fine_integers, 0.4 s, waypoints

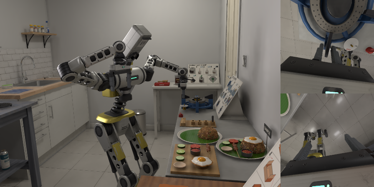R 300 -290 325, 0 0 -100, 0 -100 0, 110. L 161 557 106, 0 0 -100, 49 -87 0, 25. Base. Camera 1213 -1162 534, -65 73 -19, 75 66 -4
30003,-28964,32493,-31408,-1,-7,11000,16144,55741,10559,-30372,-7925,18,2548,0,0,0

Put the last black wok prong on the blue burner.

30078,-28928,32498,-31407,-2,-6,11000,18762,53844,15267,-29915,-9491,-6,2548,-1,-1,0
